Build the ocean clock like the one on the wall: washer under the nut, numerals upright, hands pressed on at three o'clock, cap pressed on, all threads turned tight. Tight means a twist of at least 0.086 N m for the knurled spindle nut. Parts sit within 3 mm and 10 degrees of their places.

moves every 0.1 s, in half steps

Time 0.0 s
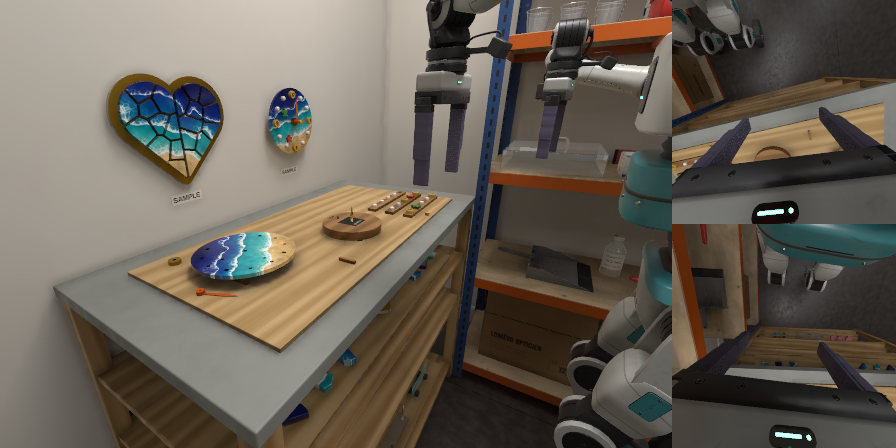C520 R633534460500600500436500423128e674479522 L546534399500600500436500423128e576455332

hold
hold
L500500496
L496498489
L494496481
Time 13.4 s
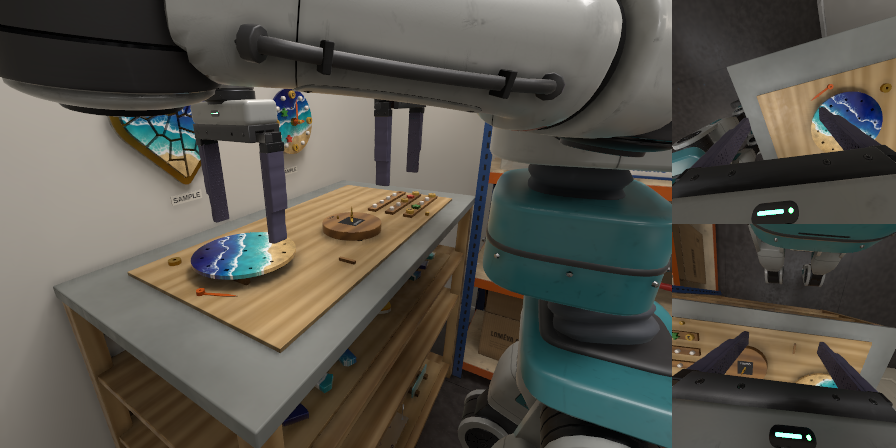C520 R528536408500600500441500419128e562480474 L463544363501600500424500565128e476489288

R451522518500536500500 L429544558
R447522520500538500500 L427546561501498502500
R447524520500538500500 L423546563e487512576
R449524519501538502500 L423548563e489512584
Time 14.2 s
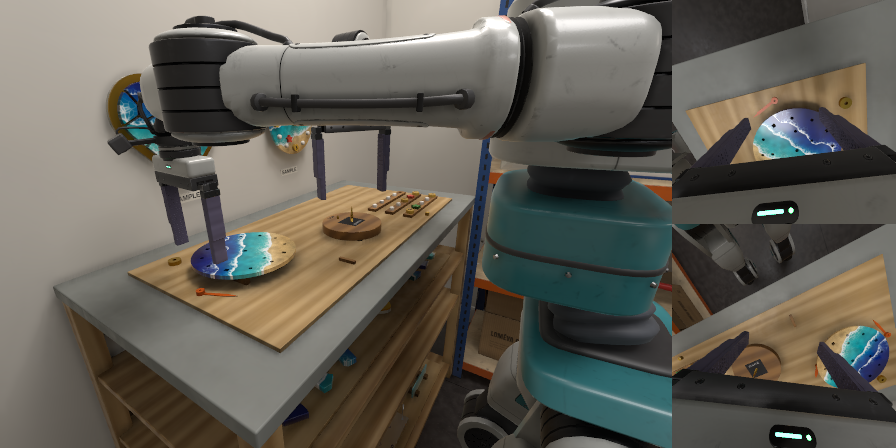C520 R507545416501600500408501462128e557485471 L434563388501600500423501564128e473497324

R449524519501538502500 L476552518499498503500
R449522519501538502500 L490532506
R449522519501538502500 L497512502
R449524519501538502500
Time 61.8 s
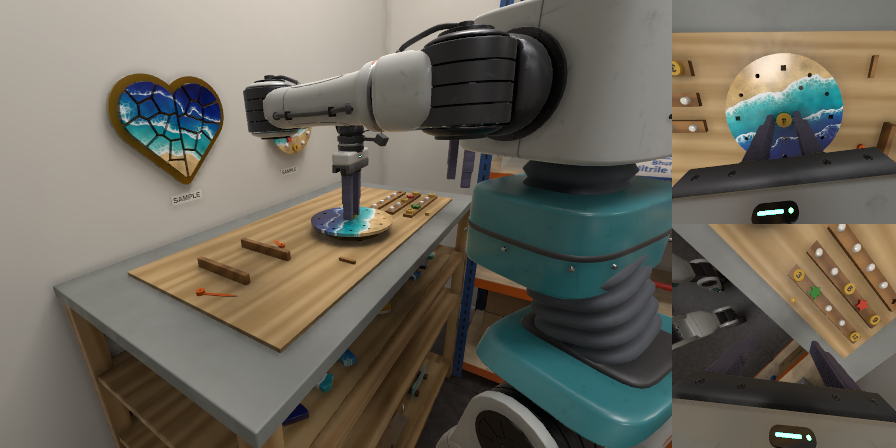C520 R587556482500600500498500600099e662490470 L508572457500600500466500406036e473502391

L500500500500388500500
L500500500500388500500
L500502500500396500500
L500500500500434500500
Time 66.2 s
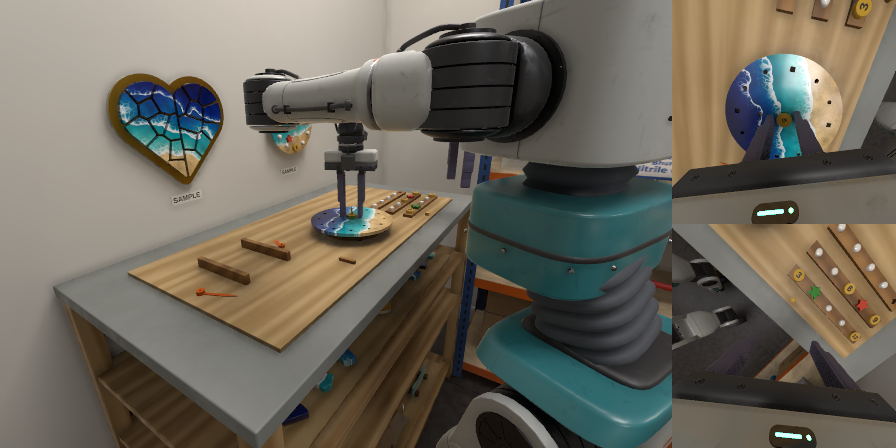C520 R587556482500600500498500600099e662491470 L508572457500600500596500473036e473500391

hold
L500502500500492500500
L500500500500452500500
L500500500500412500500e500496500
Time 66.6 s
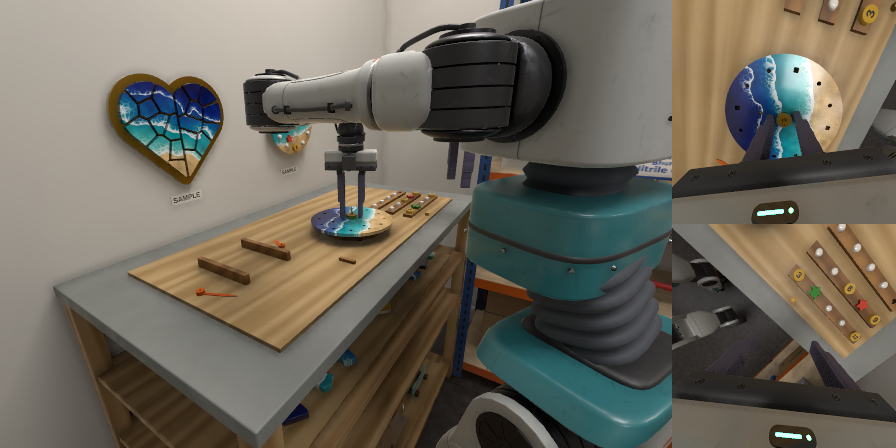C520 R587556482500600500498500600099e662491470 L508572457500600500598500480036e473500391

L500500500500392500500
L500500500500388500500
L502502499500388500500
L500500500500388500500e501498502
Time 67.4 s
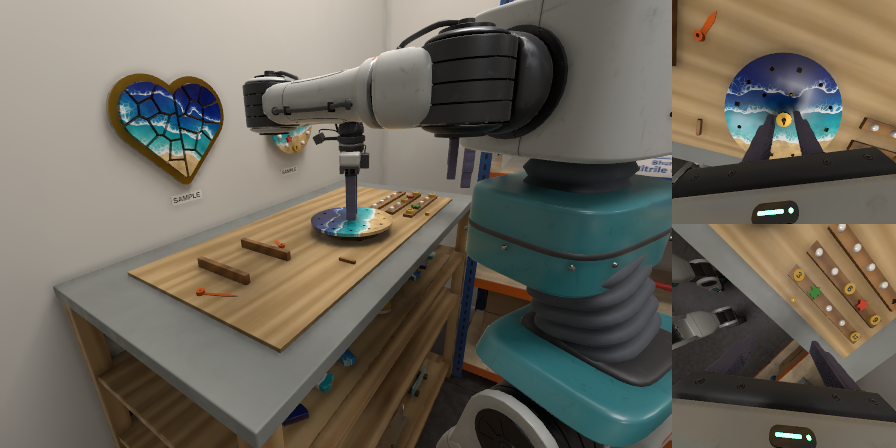C520 R587557482500600500498500600099e662490470 L508572457500600500503500600036e473500391

L500500500500388500500
L500500500500388500500e500498500
L500500500499388498500
L500500500499388498500
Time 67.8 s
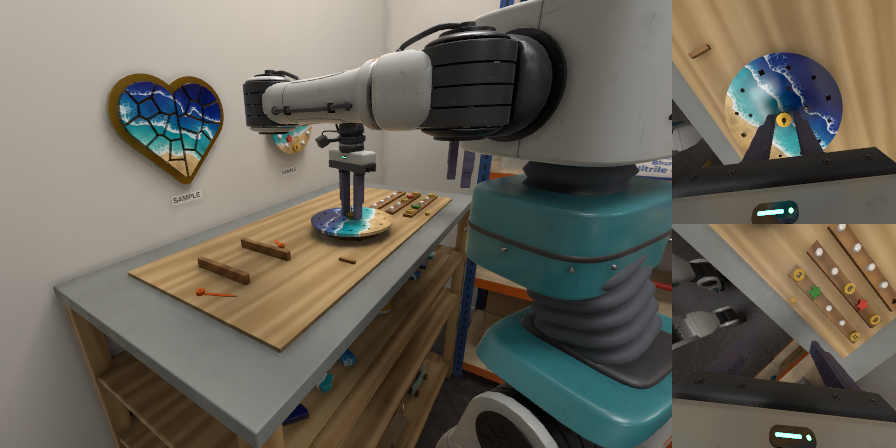C520 R587556482500600500498500600099e662491470 L508572457500600501436499576036e473500391

L500500500500388500500
L500500500500388500500e500500500
L500500500500388500500
L500500500500388500500
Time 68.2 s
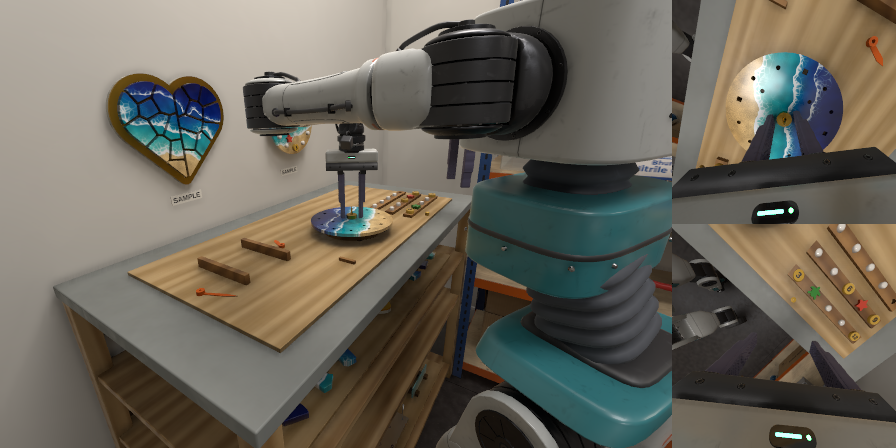C520 R587556482500600500498500600099e662490470 L508572457500600500400500492036e473501391

L500500500499390498500e500498500
L500500500499390498500
L500500500500388500500
L502500499500388500500
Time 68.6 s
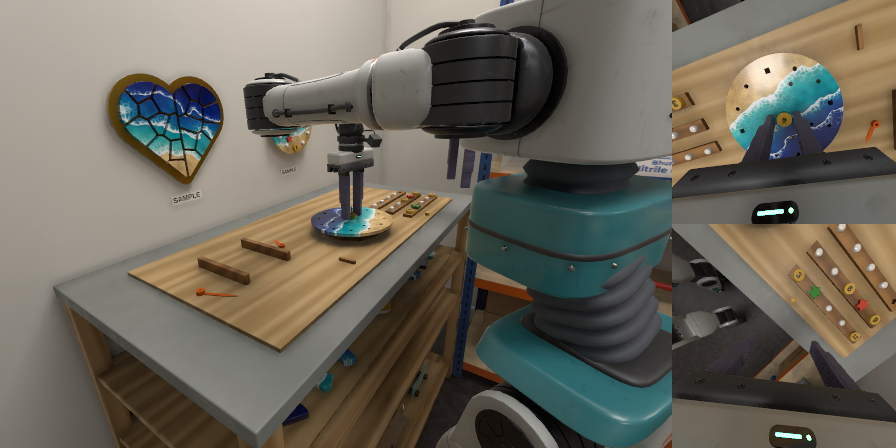C520 R587556482500600500498500600099e662490470 L508572457500600500431500428036e473501391

L500500500500388500500e500500500
L500500500500388500500
L500500500500388500500
L500500500500396500500
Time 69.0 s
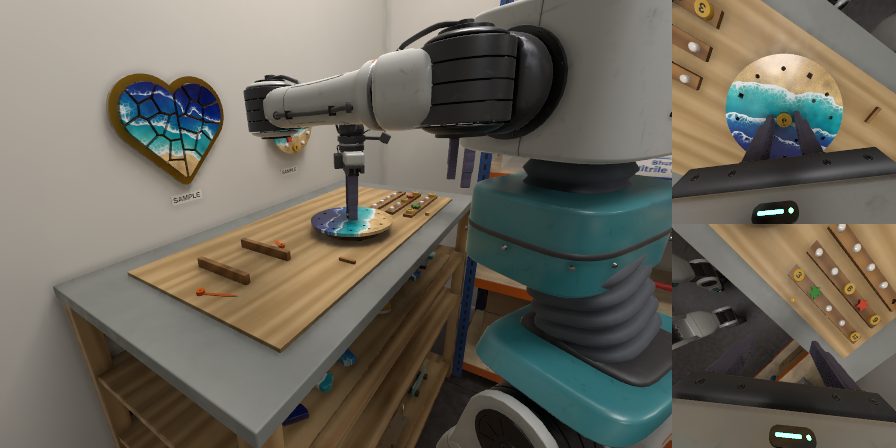C520 R587556482500600500498500600099e662490470 L509572457500600500518500402036e473502391

L500500500500436500500e499500498
L500500500500478500500
L500500500500496500500
L500500500500500500464
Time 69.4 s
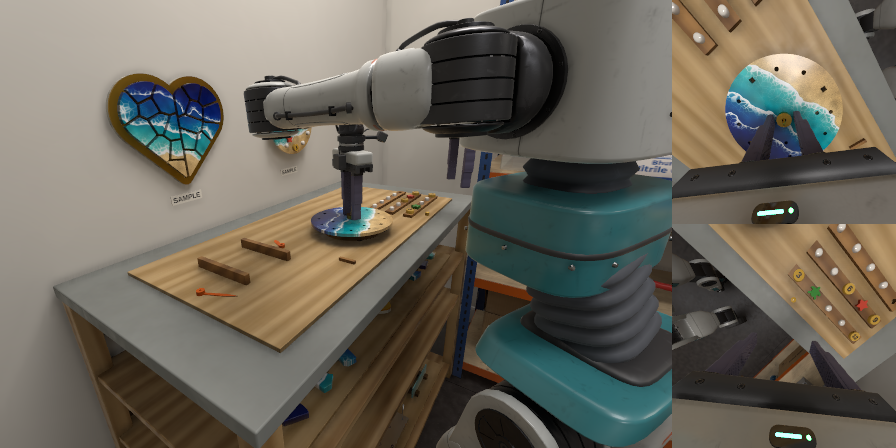C520 R587556482500600500498500600099e662490470 L508572457500600500545500411036e473502391

hold
hold
hold
hold
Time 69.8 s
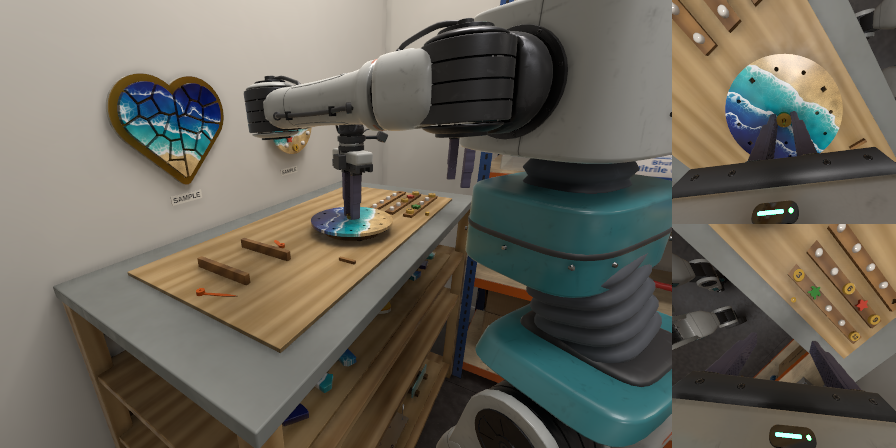C520 R587556482500600500498500600099e662490470 L509572457500600500545500411025e473502391

hold
L500500500500508500500
L500500500500544500500
L500500500500584500500
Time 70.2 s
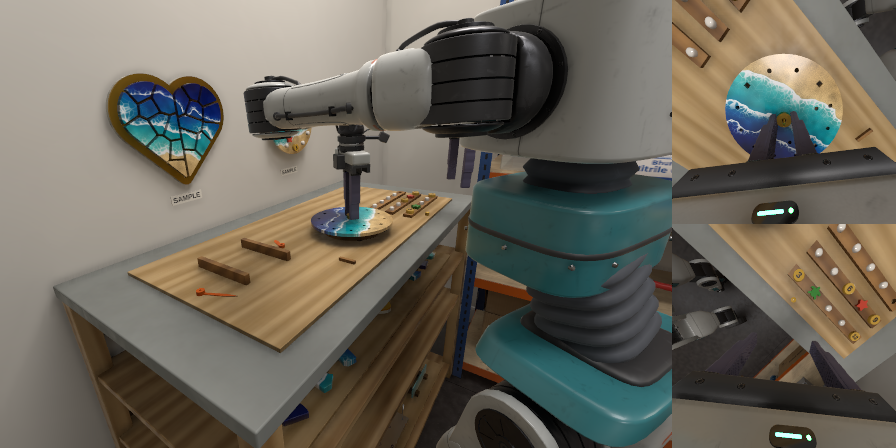C520 R587556482500600500498500600099e662490470 L509572457500600500524500403025e473502391

L500500500500604500500e500496500
L500500500500608500500
L500500500500608500500
L498500501500608500500e501496502
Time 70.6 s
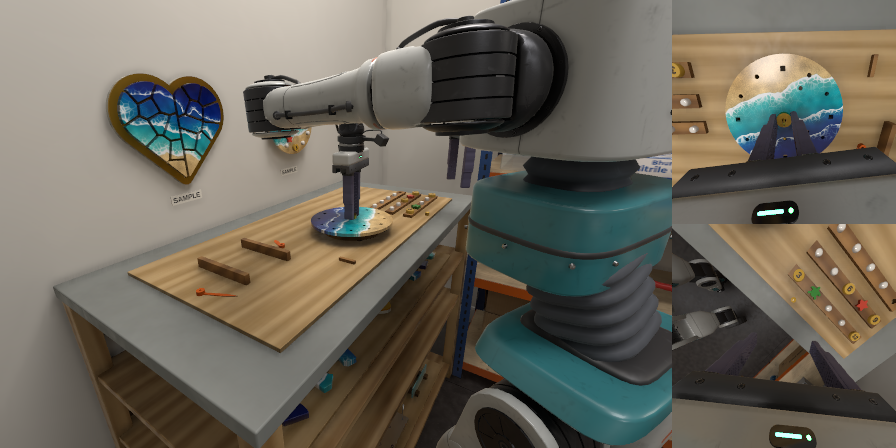C520 R587556482500600500498500600099e662490470 L508572457500600500446500416025e473502391

L498500501500608500500
L498500501500606500500
L501500502500606500500e501496502
L501500502500608500500
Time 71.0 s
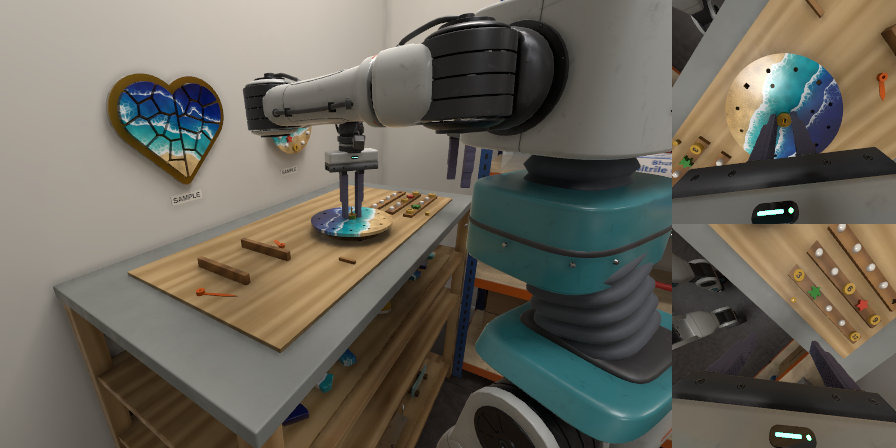C520 R587556482500600500498500600099e662489470 L508572457500600500402500480025e473501391

L501500502500608500500
L501500502500608500500e501496502
L501500502500608500500
L501500502500608500500
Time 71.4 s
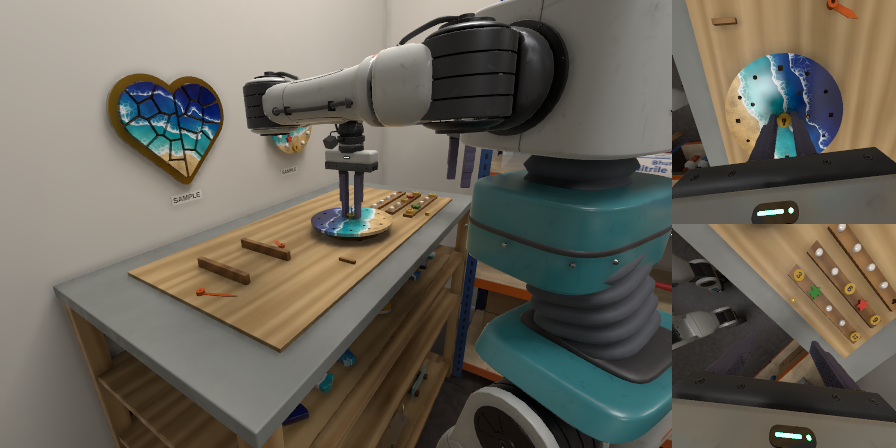C520 R587556482500600500498500600099e662489470 L508572457500600500413500548025e473501391

L501500502500608500500
L501498502500608500500e502494503
L501498502500608500500
L501498502500608500500
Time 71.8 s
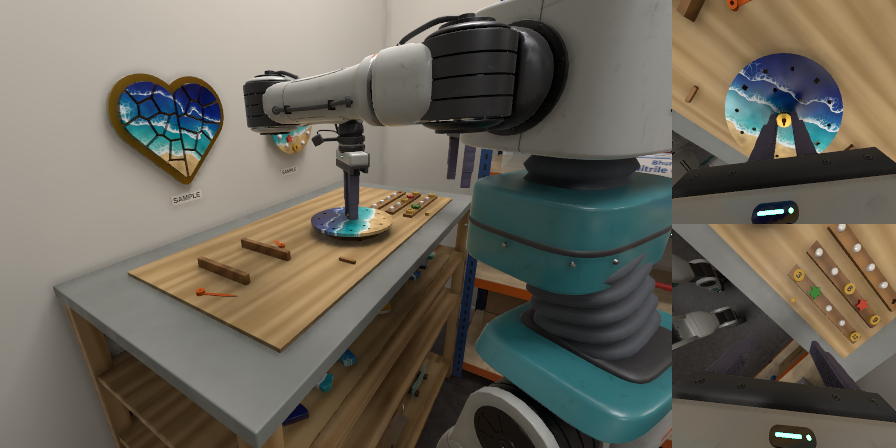C520 R587556482500600500498500600099e662489470 L508572457500600500475500597025e473500391

L501498502500608500500
L503498501500608500500e501494502
L503498501500608500500
L502498499500600500500
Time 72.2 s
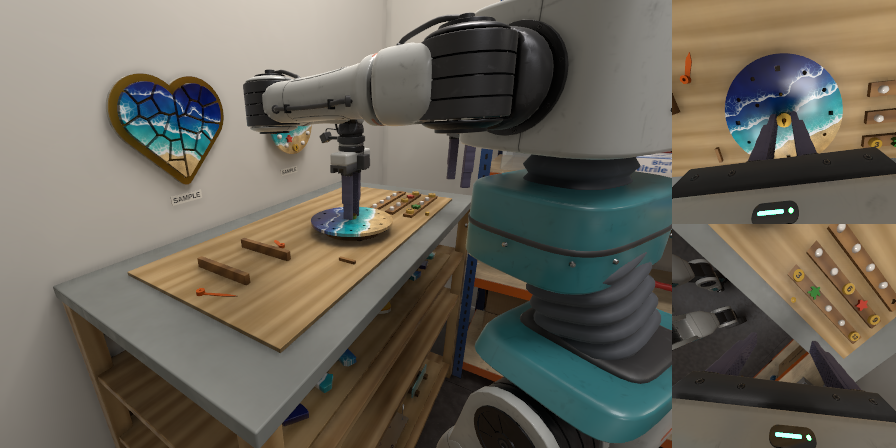C520 R587556482500600500498500600099e662489470 L508572457500600500560500580025e473500391

L502498499500564500500
hold
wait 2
L502498499500500500511
hold
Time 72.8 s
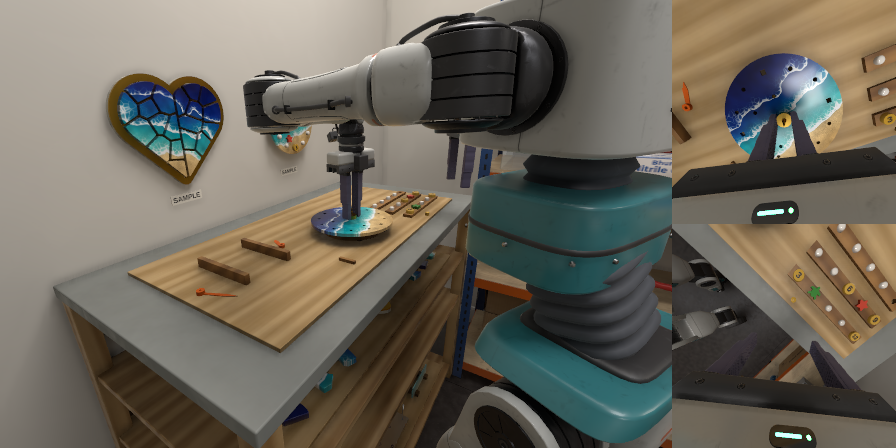C520 R587556482500600500498500600099e662489470 L508572457500600500574500567025e473500391

hold
hold
hold
hold
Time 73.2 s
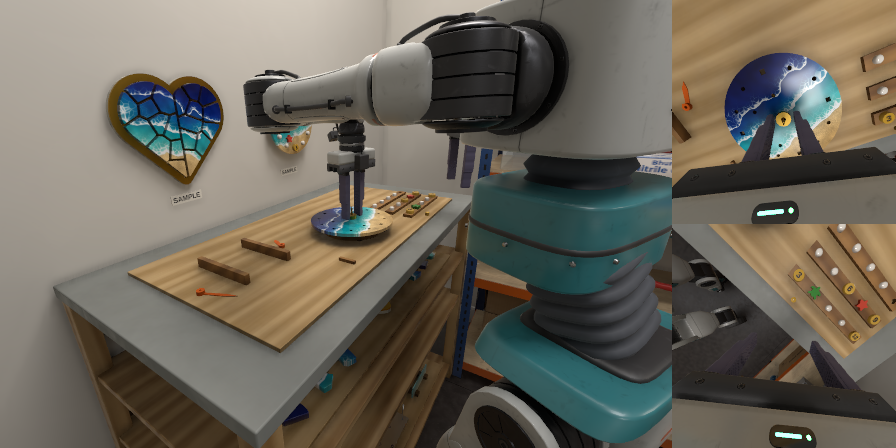C520 R587556482500600500498500600099e662489470 L509572457500600500574500567036e473500391

L498500501500476500500
L498500501500434500500
L500502500500406500500
L500502500500398500500e500500500
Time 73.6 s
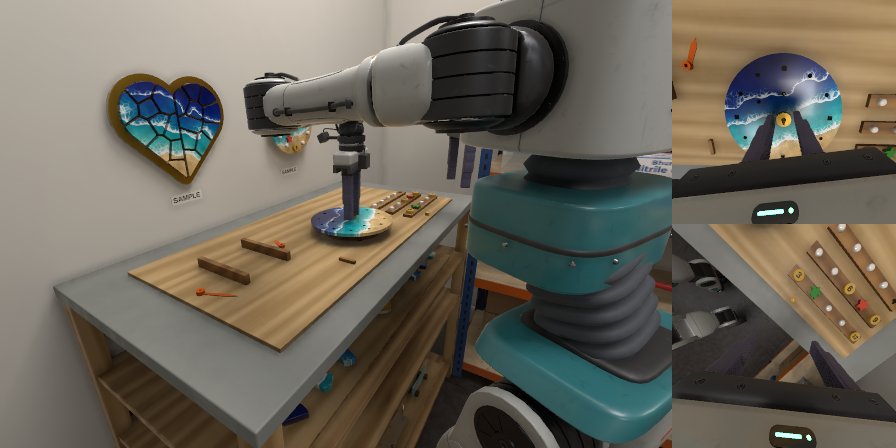C520 R587556482500600500498500600099e662489470 L508572457500600500541500591036e473501391

L500500500500420500500
L500498500500460500500
hold
hold
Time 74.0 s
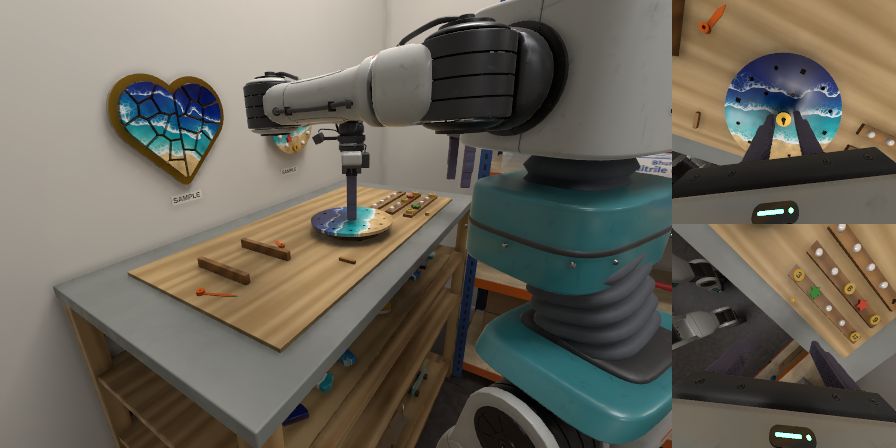C520 R587556482500600500498500600099e662489470 L509572457500600500505500600036e473501391

L499502498500500500495
hold
L500500500
hold
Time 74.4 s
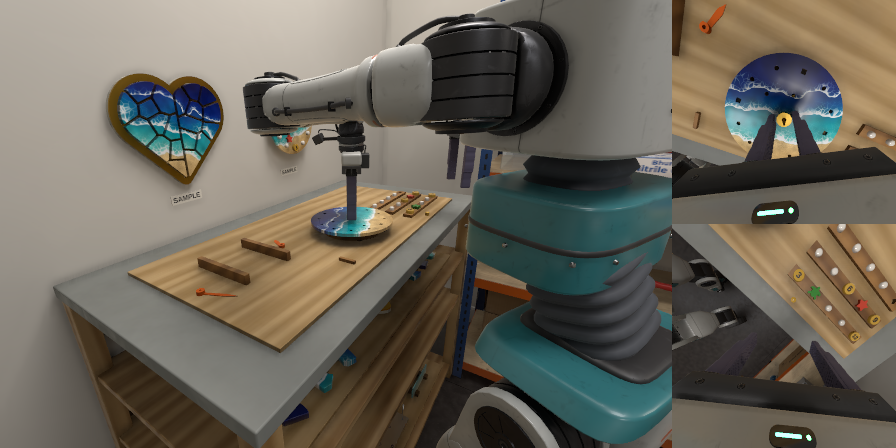C520 R587556482500600500498500600099e662489470 L508572457500600500505500600031e473501391

L500500500500500500495
L500500500
L500500500500500500495
hold
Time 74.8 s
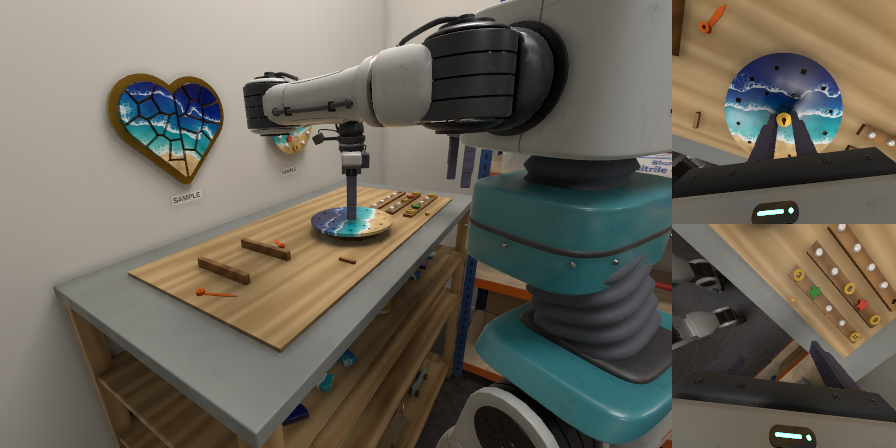C520 R587556482500600500498500600099e662489470 L508572457500600500505500600025e473501391

hold
hold
L500500500500500500505
L500502500
L500504500
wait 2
L500504500500540500500
L500504500500578500500
L500504500500592500500
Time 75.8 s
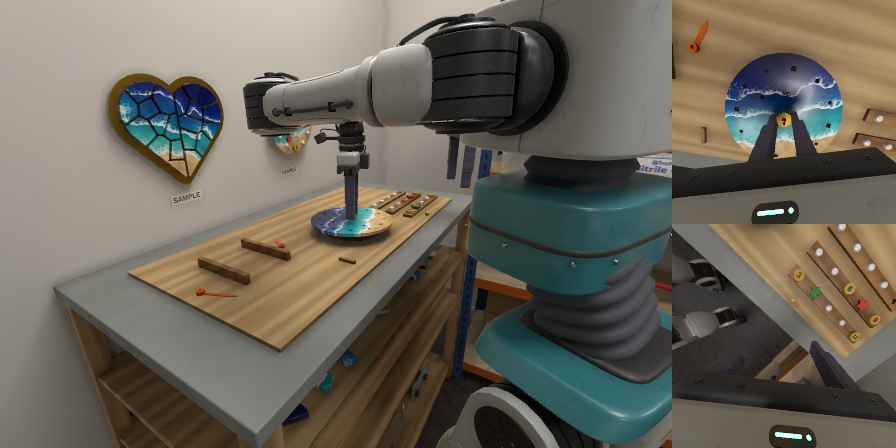C520 R587556482500600500498500600099e662490470 L508572457500600500524500597025e473501391

L500504500500594500500e501498502
L500504500500596500500
L500504500500590500505
L500502500500556500505
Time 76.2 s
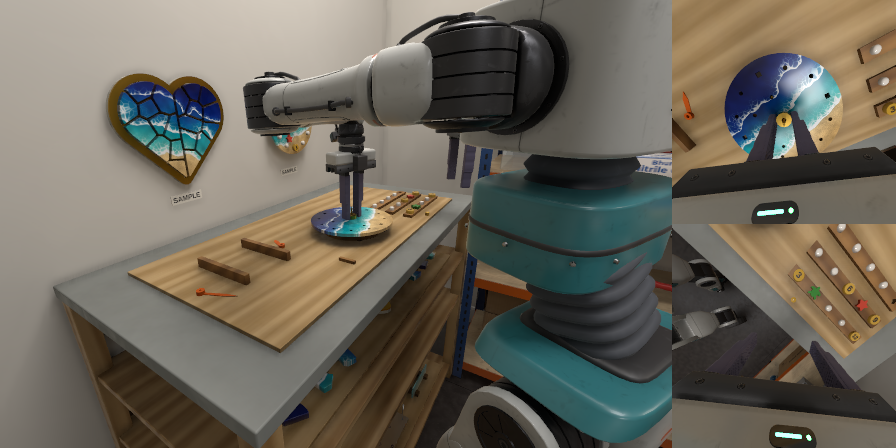C520 R587556482500600500498500600099e662489470 L508572457500600500585500553028e473501391

L500502500500520500500
hold
hold
L500502500500500500505
hold
hold
L500502500500500500510
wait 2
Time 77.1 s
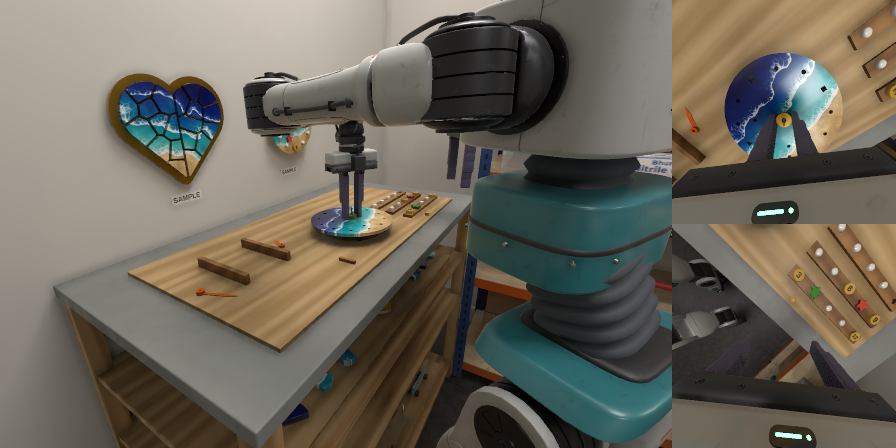C520 R587556482500600500498500600099e662489470 L508572457500600500589500546027e473501391

hold
hold
hold
L500480500
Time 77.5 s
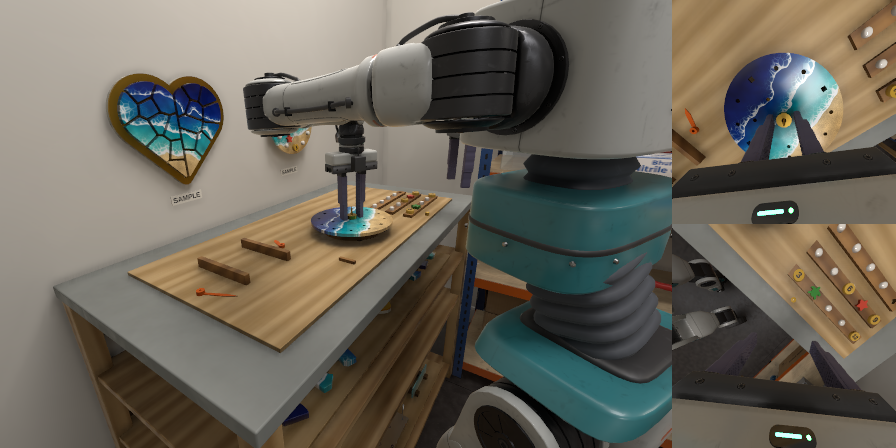C520 R587556482500600500498500600099e662489470 L508572457500600500589500545037e473501391

L500444500e498468501
L497424495e493458495
L490426483e487464484
L480442463e474474466
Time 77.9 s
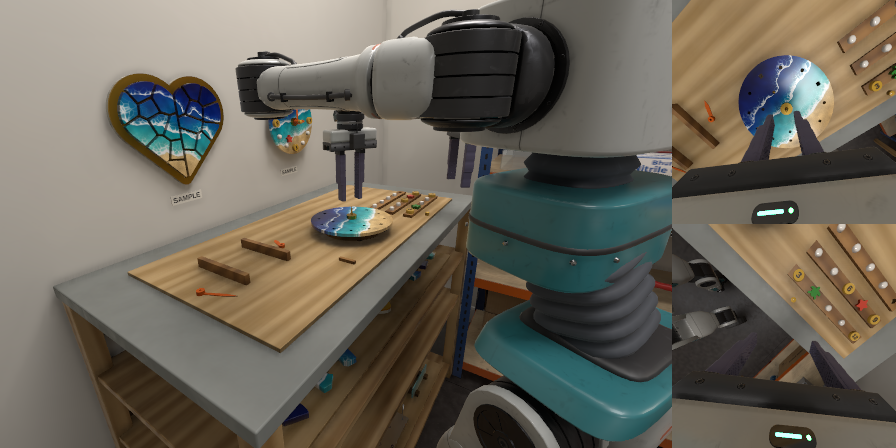C520 R587556482500600500498500600099e662489470 L507557455500600501589500546037e472494389

L468460442e465480449
Re500504500 L461476430
L458484429
L469498444
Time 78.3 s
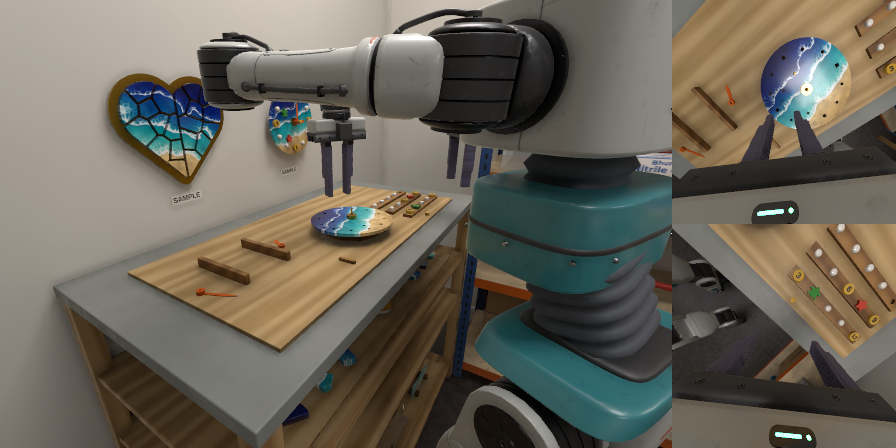C520 R587556482500600500498500600099e662489470 L498552440500600501589500546037e463490376

L483526466
L493528488
L496516497
hold
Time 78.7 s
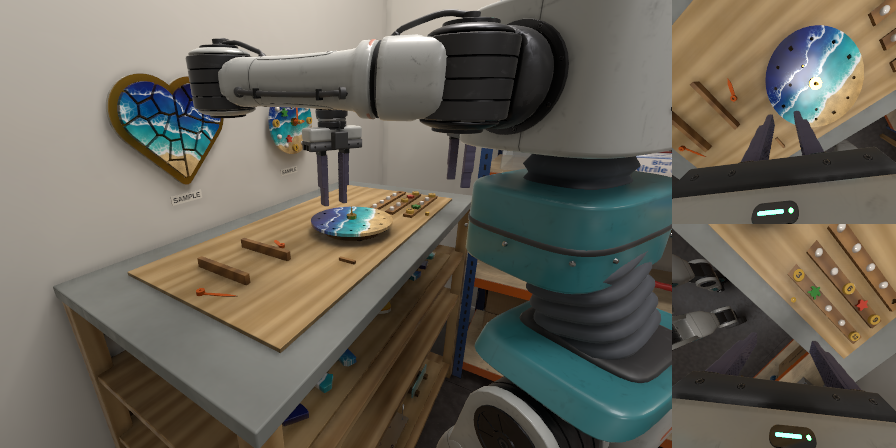C520 R587556482500600500498500600099e662489470 L497556438500600500589500546037e461492372

L500500500
hold
B500500504
B500500517
B500500534
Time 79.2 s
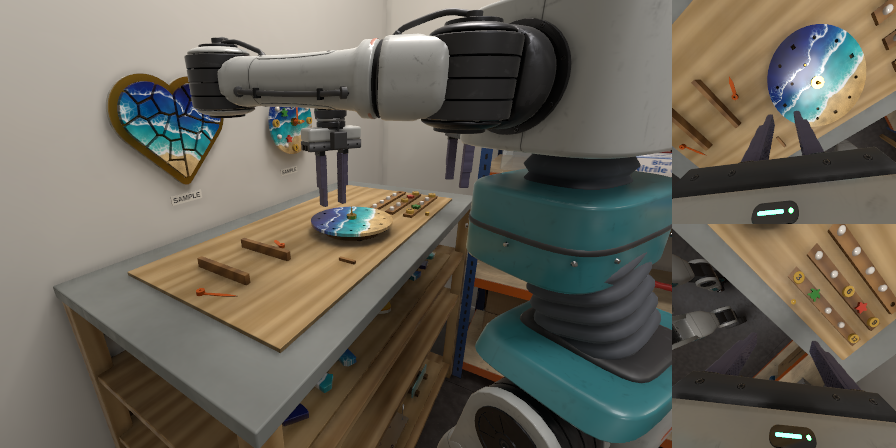C520 R585556482499600500496500600099e659489471 L496556436500600500588500547037e460492369

R497500499 B500500549
R496500497 L498500497 B500500559
R497500499 B500500565
L499500498 B500500565
